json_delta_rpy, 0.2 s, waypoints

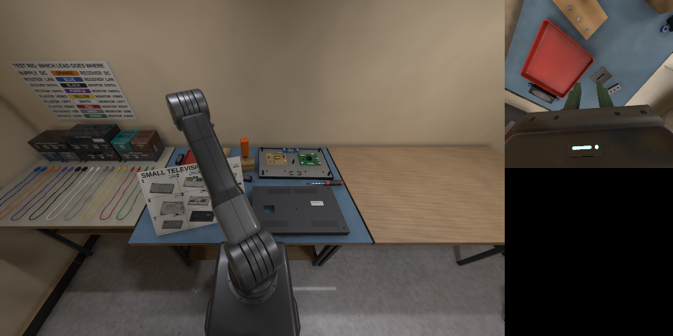R 671 298 131, -4 4 -100, -72 -69 0, 29. Base. Head 0 45. Camera -86 2 757, 71 0 -71, 0 -100 0

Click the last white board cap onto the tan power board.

{"arm": {"position": {"x": -46.0, "y": 43.7, "z": -1.0}, "rotation": {"roll": 1.4, "pitch": 1.5, "yaw": 0.0}}, "base": {"forward": 0.1, "left": -0.1, "turn_left": 0.0}}
